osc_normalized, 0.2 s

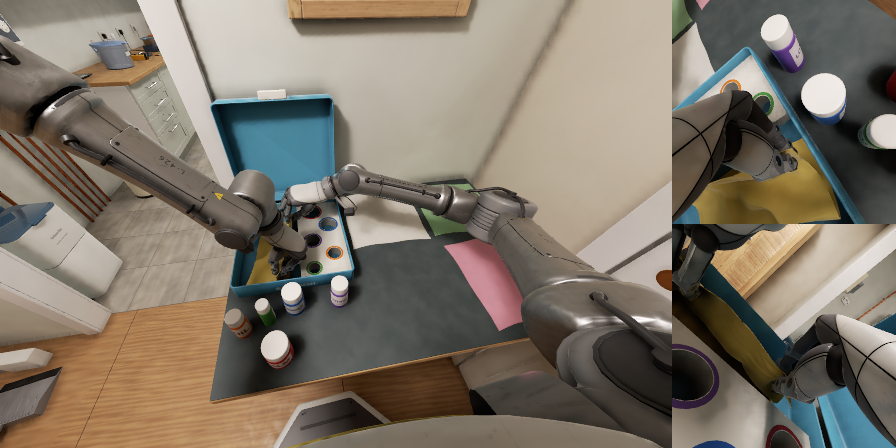R 646 22 59, 20 45 -87, -6 89 45, 0, tips 17 44 135, 26 55 135, 7 54 137, -11 52 131. L 468 59 48, 1 42 -91, 3 91 42, 0, tips 17 -42 135, 23 -54 135, 7 -52 136, -11 -52 132. Base. Head -12 46. Camera 135 -17 542, 68 -14 -72, -20 -98 0

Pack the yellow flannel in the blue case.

[-0.001, -0.006, 0.000, 0.000, 0.000, 0.000, 0.80, -0.025, -0.181, 0.043, 0.012, 0.138, 0.025, 0.005, 0.126, 0.012, 0.000, 0.085, -0.005, -0.001, -0.006, 0.000, 0.000, 0.000, 0.000, 0.83, -0.019, 0.174, 0.043, 0.012, -0.149, 0.037, 0.005, -0.114, 0.024, 0.000, -0.066, 0.000, 0.000, 0.000, 0.000, 0.000, 0.000]
